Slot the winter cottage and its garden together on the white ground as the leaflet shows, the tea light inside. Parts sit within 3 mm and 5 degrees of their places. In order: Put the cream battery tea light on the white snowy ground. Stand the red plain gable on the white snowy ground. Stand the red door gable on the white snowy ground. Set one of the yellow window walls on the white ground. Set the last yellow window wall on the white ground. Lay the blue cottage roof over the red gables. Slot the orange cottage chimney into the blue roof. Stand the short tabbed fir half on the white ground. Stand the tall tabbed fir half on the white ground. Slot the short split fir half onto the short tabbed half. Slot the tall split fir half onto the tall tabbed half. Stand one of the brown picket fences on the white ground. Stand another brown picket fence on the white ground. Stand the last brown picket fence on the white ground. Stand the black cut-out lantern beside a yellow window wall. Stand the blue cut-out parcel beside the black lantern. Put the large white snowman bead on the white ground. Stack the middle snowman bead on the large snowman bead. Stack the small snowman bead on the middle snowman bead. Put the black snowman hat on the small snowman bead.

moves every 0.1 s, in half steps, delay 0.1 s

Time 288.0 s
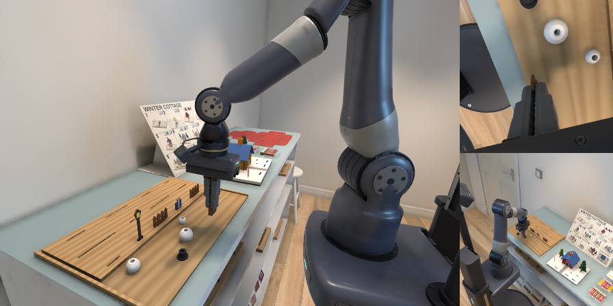C518 R492574365500600500407500538003e553459361

R578498584
R572500586502498499500
R567502592
R562502596502498499500
R558502600
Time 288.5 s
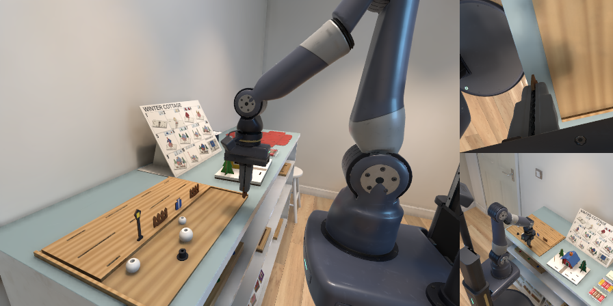C518 R511574386500600499407500536003e568456364

R553502603502498499500
R547504605
R541506608503498498500
R534506611
R526506611502498499500
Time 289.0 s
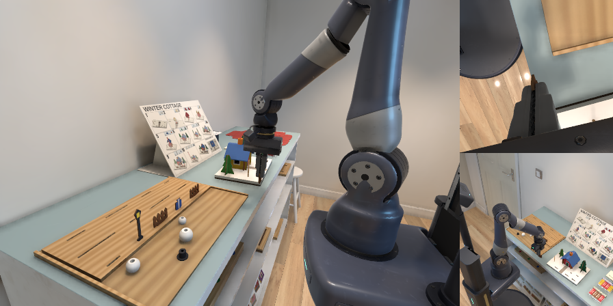C518 R526575415500600499406500535003e567456371

R521508611
R516510607502498499500
R508512595
R505512580502498499500
R501512560
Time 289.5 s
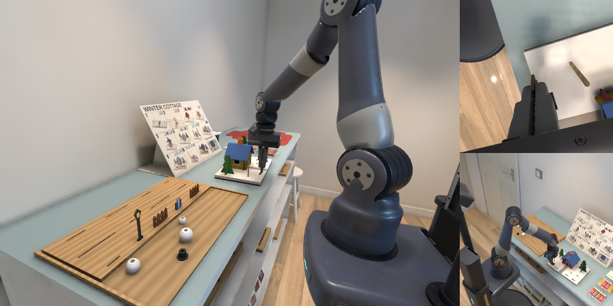C518 R531578442500600499406500533003e562461387

R501514540
R499508521
R501502507
hold
hold
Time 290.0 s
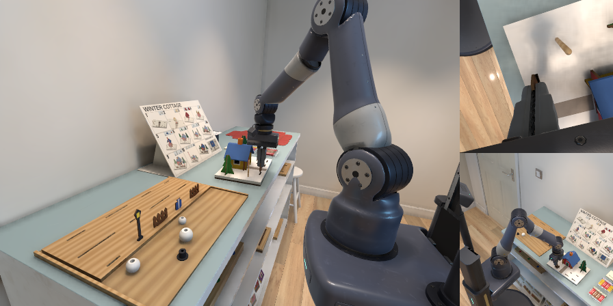C518 R531580449500600499406501533003e559464395

hold
hold
R499500498
hold
R499500498
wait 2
R500506497
R500512497
R500512500
R500512500
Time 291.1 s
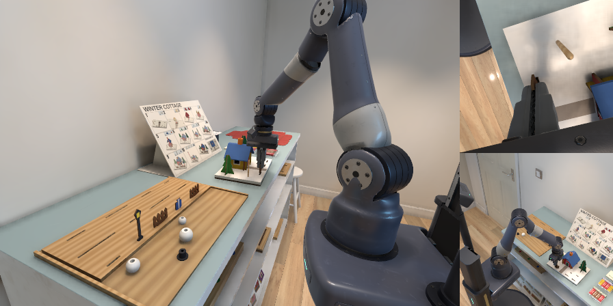C518 R531582449500600499406501533003e559464395

R500514500
R500514500
R502508499
R502502499
hold
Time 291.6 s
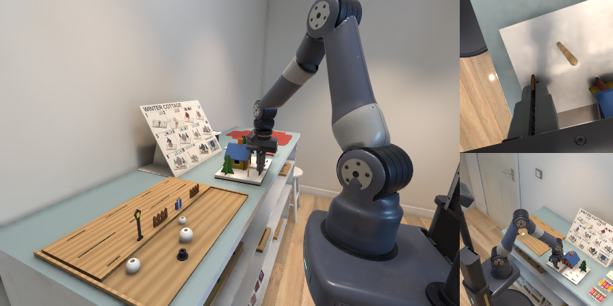C518 R531585449500600499406501533003e558465397

hold
R500502500500500500510
hold
hold
hold
R502488499
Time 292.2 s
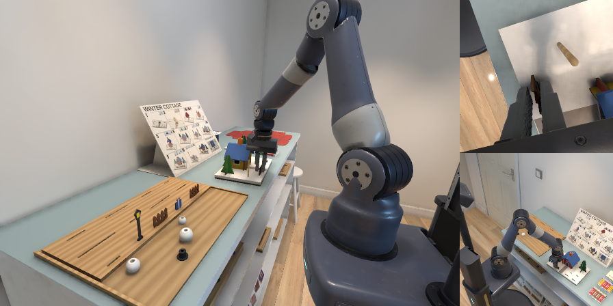C518 R531585449500600500406500533013e558465397

R502468499
R498448497
R493436491
R481434476
R465436459
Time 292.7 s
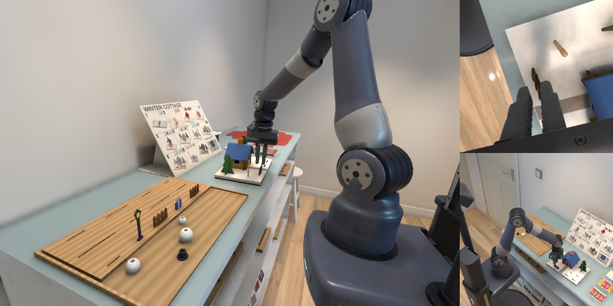C518 R531577449500600500406500533013e561462391

R449446441500502500509
R439462431
R434476425498502501500
R432486423498502501500
R431494422498502501500
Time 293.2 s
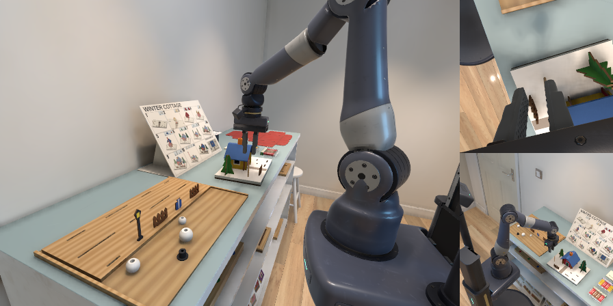C518 R518563435501600500406500534022e562458378

R430500420498502501500
R430506420498502501500
R431510422498502501500
R431512422498502501500
R432514423498502501500
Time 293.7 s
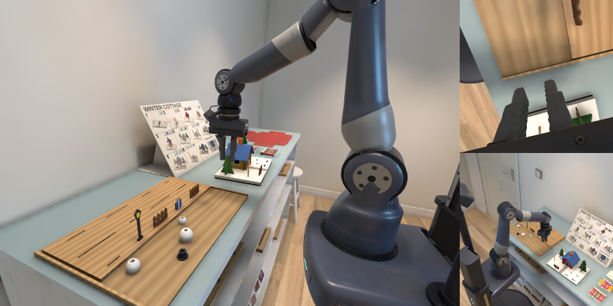C518 R497563412500600500407500536022e557459373

R432516423498502501500
R432518423498502501500
R431522425498502501500
R432524423498502501500
R435526427500502500500
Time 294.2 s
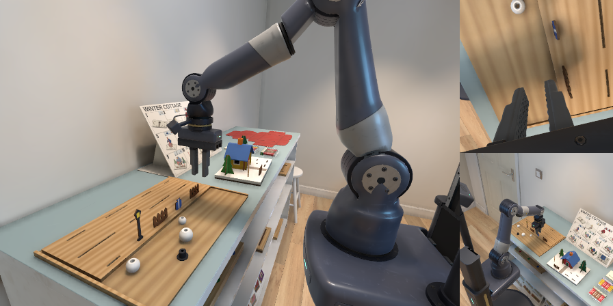C518 R478568391501600500407500538022e545462370

R439526431500502500500
R445526439
R455526449498502501500
R465524459
R475522471
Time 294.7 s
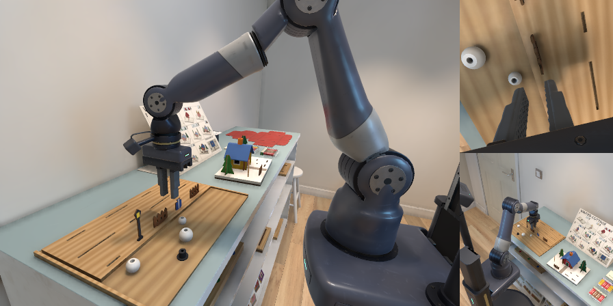C518 R463574375501600501408501539022e531468365

R486516483
hold
hold
hold
hold
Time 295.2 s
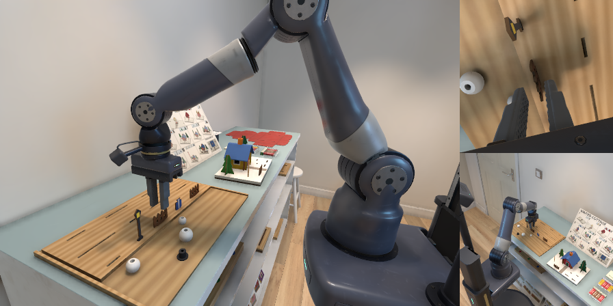C518 R458578369501600500408501540022e526471364

hold
R502498503
hold
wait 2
R503514500
R503530500
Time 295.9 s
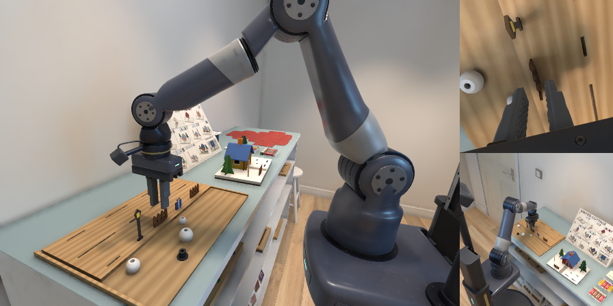C518 R458579369501600500408501540022e527471364

R500532500
R500526500
R503518500
R503510500
hold
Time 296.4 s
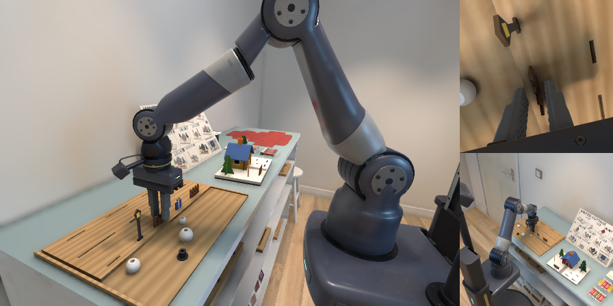C518 R458586369501600500408501540022e523473364

R501500502
R501500502500500500478
hold
hold
hold
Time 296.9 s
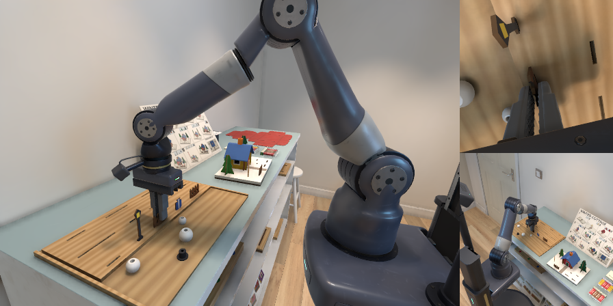C518 R458586369501600500408501540004e522474364

R503496500
R503490500
R503484500
R503480500
R503480500
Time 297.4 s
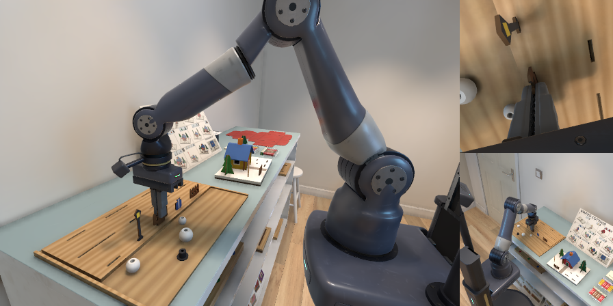C518 R458584369501600500408501540003e523473364

R501488502
hold
hold
hold
R505482503
R510466510
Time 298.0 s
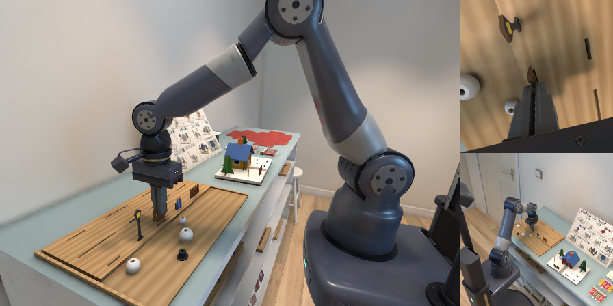C518 R458582369501600500408501540002e525472364

R520458525
R531458539
R542456554
R552456566500498500500
R556460575
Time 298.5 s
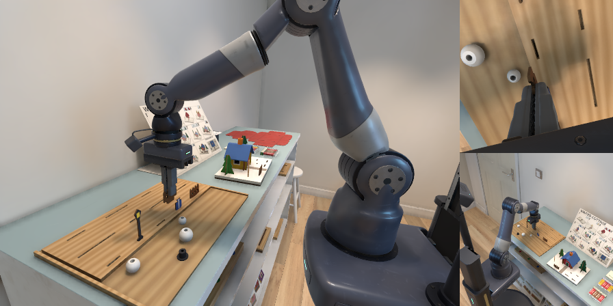C518 R464572377501600500408501540002e534467367

R563462583500498500500
R565466586
R565470583
R567472585502498499500
R566476588
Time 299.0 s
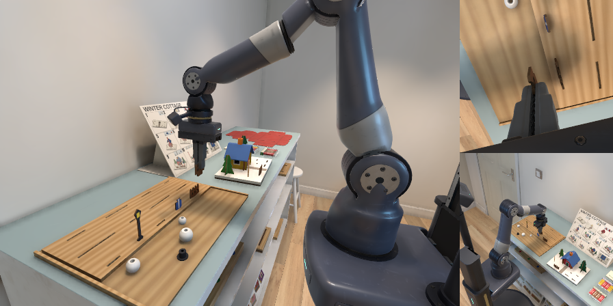C518 R481562399500600499408500538002e549461372

R566480588503498500500
R566482588
R566484588502498499500
R566488588
R566492588502498499500
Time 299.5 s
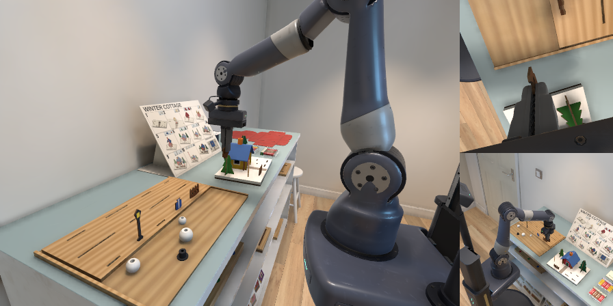C518 R499557422500600499407500536002e558459376

R568494589
R566500588502498499500
R566506588
R566510591
R566516588502498499500
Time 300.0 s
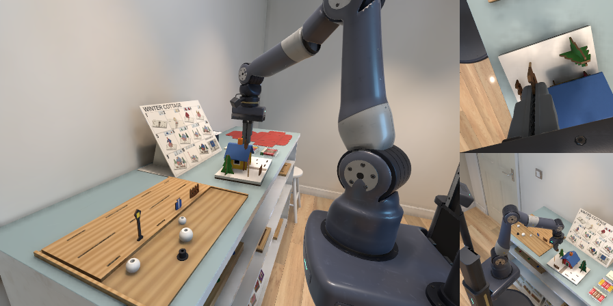C518 R518556446499600499406500535002e561460384

R564528585
R561538582500498497500
R555552574
R547562563
R533566545
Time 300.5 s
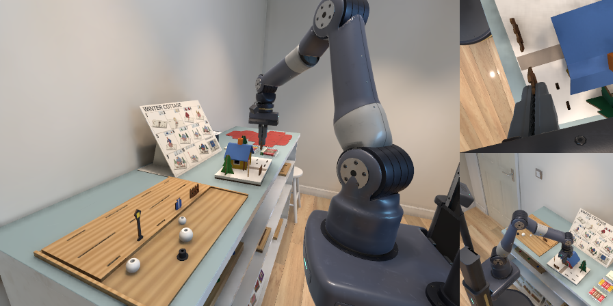C518 R535565468500600499406501534002e562465399

R519564528
R510552513
R504540505
R500520500
hold
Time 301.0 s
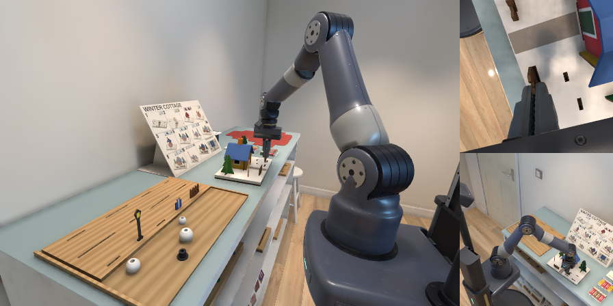C518 R540580475501600499406501534002e561472410

R500498497
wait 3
R500500497
hold
hold
R499498498
hold
hold
R500506500
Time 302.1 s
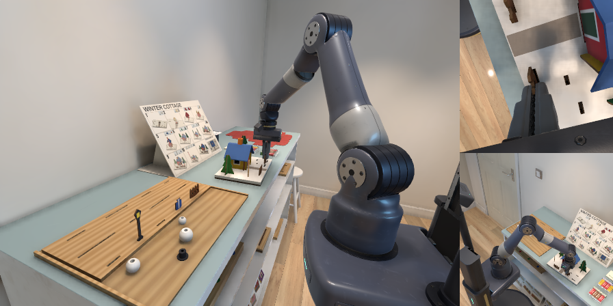C518 R540581475501600499406501534002e561472410

R500512500
R499512498
R499512498
R502514499
R502514499
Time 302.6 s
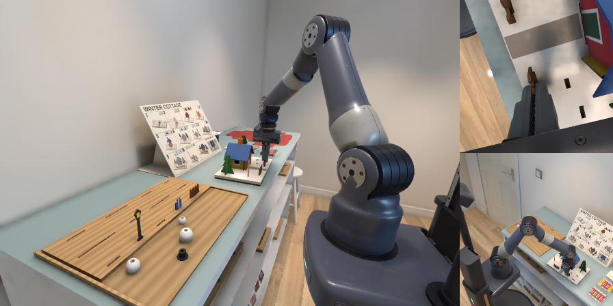C518 R540584475501600499406501534002e560473411

R500510500
hold
hold
R500500500500498500511
hold
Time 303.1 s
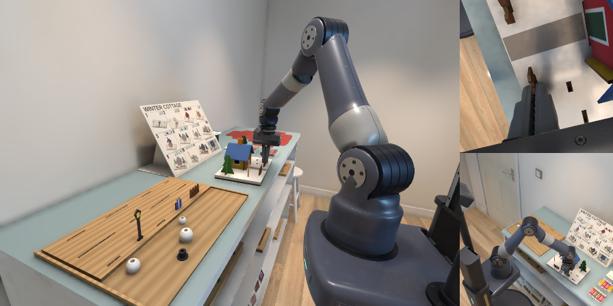C518 R540586475501600499406501533002e560474412

hold
hold
R500486497
R500466497
R500448487
